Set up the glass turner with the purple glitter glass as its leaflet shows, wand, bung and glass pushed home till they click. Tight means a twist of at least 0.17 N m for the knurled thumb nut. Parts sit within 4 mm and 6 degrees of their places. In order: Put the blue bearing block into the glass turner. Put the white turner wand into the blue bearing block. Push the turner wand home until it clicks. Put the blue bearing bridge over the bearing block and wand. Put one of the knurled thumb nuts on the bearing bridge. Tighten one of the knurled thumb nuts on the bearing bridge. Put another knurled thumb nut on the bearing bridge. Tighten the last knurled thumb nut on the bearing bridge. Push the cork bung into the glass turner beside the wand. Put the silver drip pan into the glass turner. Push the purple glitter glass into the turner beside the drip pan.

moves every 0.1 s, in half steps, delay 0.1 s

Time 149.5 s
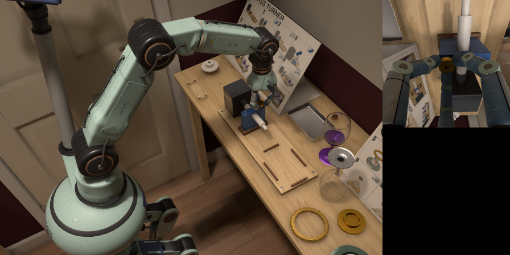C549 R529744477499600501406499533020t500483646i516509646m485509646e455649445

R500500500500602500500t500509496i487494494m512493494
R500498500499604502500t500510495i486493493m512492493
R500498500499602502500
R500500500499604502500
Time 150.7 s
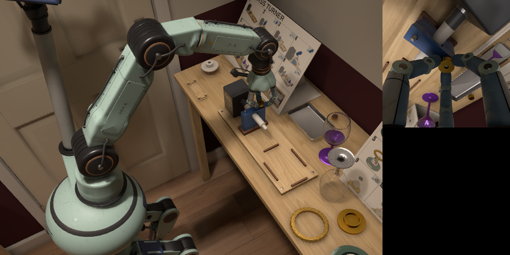C549 R529744477500600501589499545019t500482646i516508646m485508646e455649445

R500498500499604502500
R502500501498604499500
R502498501498602499500
R502498501500604500500
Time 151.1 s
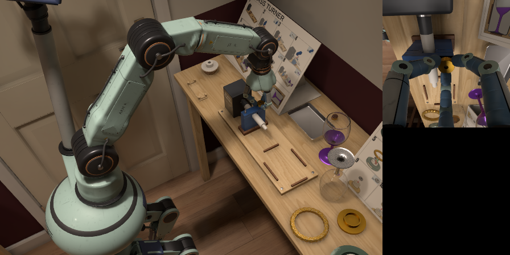C549 R528744477500600500595500469019t500483646i515509646m484508646e455649446

R502500501500604500500
R500498500500602500500
R500498500499602502500
R502498501499602502500
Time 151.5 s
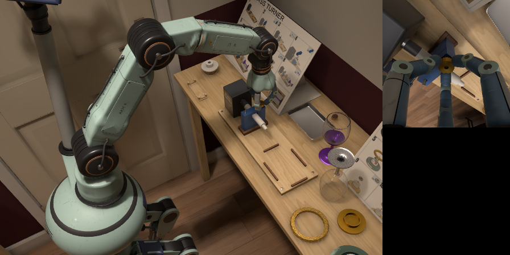C549 R529744477499600500536501407019t500483646i515509646m484508646e455649446

R502500501500602500500
R500500500500602500500
R501498498500604500500
R501498498499604502500
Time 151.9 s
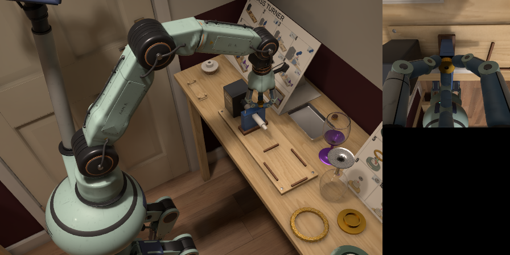C549 R529744477499600501470501404019t500483646i515510646m484509646e455649445

R500498500499604502500
R500500500497596501500
R500500500498558499500
R500498500500520500500
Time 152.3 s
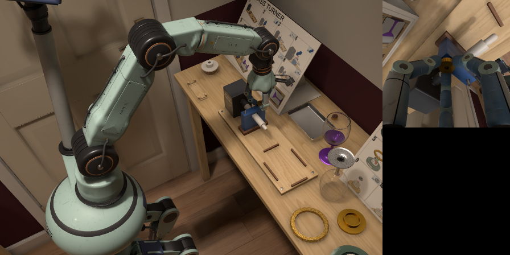C549 R529744477499600501418500442019t500483646i515510646m484509646e455649446

R500498500500504500500t500508497i490494495m512495495
Rt500506497i492495496m510496496
hold
Rt500505498i493496497m507497497
Rt500502499i497499499m503499499
R500500500500492500500t500499500i501500500m499500500
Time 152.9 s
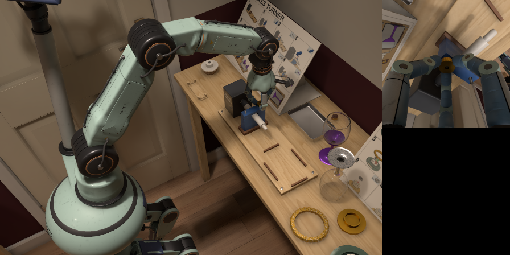C549 R529744477499600501418500443020t500483646i516510646m484509646e455649446

R500500500500452500500t500497500i502501500m497502500
R500500500500412500500t500496500i503502500m497502500
R500500500501394498500
R500500500503388499500t500498500i502501500
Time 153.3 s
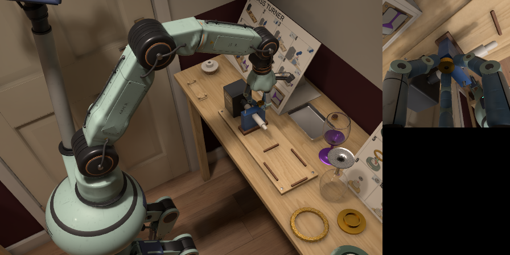C549 R529744477500600500460500408028t500479646i518512647m481511647e455649446

R498500499502390501500t500498500
R500500500500390500500i501500500
R500500500501388498500
R500500500501388498500
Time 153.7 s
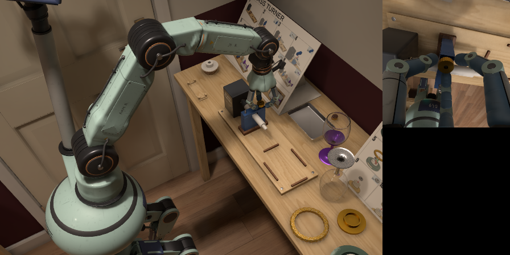C549 R529744477500600500531501405030t500477646i519512647m480511647e455649446

R500500500501390498500
R500500500500392500500
R500500500500390500500
R500500500502388501500
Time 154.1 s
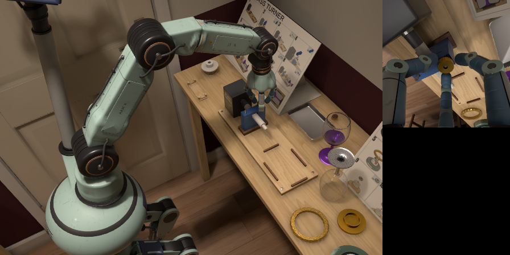C549 R529744477500600500595500469030t500477646i520512647m480511647e455649446

R500500500502390501500
R500500500501390498500
R500500500501390498500
R500500500500392500500
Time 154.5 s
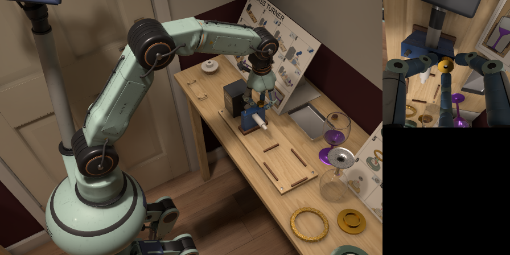C549 R529744477500600501591499541030t500477646i520512647m480511647e455649445

R500500500500392500500
R500500500501390498500
R500500500501390498500
R500500500500390500500
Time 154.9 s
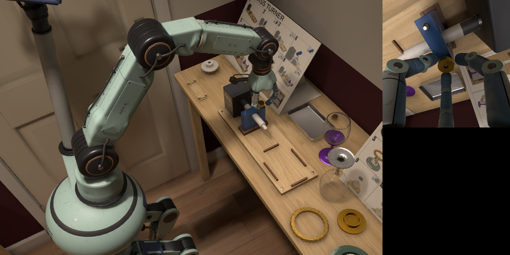C549 R529744477500600501521499598030t500477646i520512647m480511647e455649445

R500500500500390500500
R500500500501388498500
R500500500501390498500
R500500500500392500500
